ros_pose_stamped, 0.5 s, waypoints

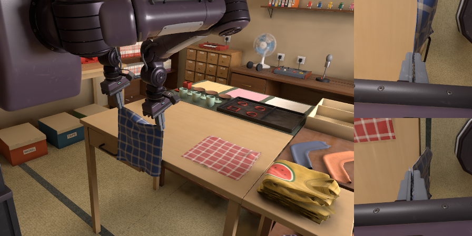R 437 -118 929, 24 0 -97, -97 -1 -24, 3. L 446 109 950, 22 0 -98, -97 -4 -22, 2. Base. Camera -231 -653 1332, 75 53 -39, 59 -80 6
right_pose: {position: {x: 0.4375, y: -0.1184, z: 0.9294}, orientation: {x: -0.705, y: 0.699, z: -0.085, w: 0.086}}
right_gripper: {position: 0.0025}
left_pose: {position: {x: 0.4460, y: 0.1090, z: 0.9499}, orientation: {x: -0.716, y: 0.689, z: -0.079, w: 0.079}}
left_gripper: {position: 0.0019}
base: {forward: 0.0000, left: 0.0000, turn_left: 0.000}

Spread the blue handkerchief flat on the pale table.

right_pose: {position: {x: 0.4785, y: -0.1178, z: 0.8827}, orientation: {x: -0.704, y: 0.699, z: -0.084, w: 0.087}}
right_gripper: {position: 0.0000}
left_pose: {position: {x: 0.4985, y: 0.1097, z: 0.9027}, orientation: {x: -0.715, y: 0.692, z: -0.069, w: 0.068}}
left_gripper: {position: 0.0000}
